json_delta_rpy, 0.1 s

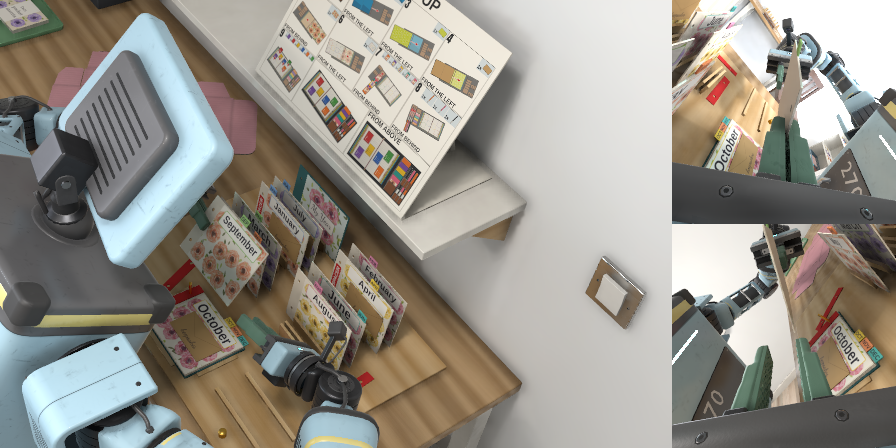R 369 -136 147, -12 99 -12, 71 1 -71, 24. L 404 82 170, -9 -99 -10, -74 0 67, 1. Base. Camera -156 -919 1380, 45 53 -72, 82 -56 10

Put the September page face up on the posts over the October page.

{"left": {"position": {"x": -8.5, "y": -7.2, "z": -4.3}, "rotation": {"roll": 0.1, "pitch": 0.6, "yaw": -0.4}, "grip": 0.00}}
